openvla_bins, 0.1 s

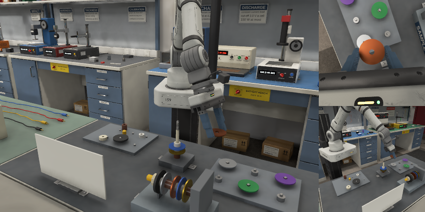R 172 74 797, 30 95 1, -72 23 -65, 54. Base. Camera 466, 0 -95 -32

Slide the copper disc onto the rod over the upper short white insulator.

113 120 131 128 132 129 111 128 128 128
